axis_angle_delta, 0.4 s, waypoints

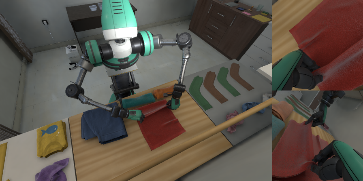R 519 -10 858, 10 34 -94, 28 89 35, 0, tips 19 40 124, 23 57 127, 5 53 126, -12 47 121, -28 49 110. L 497 230 860, -50 -10 -86, -86 -1 51, 0, tips 14 -40 125, 21 -51 126, 3 -48 126, -12 -47 122, -28 -49 109. Base. Camera 894 -192 1738, -57 22 -80, 35 94 1

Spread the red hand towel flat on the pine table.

right position: 2.9 -0.1 -2.3; rotation: 0.60 -0.22 0.77 2.9; gripper: 0.0; thumb: 0.1 3.3 -1.8; index: -0.4 -2.6 -1.2; middle: 0.0 -1.1 -0.6; ring: 0.0 0.0 0.0; little: 0.0 0.0 0.0
left position: 2.6 0.2 -2.2; rotation: -0.06 1.00 -0.05 1.8; thumb: 0.5 -3.6 -1.9; index: -0.2 2.1 -1.0; middle: 0.2 1.2 -0.6
base: 0.0 0.0 0.0
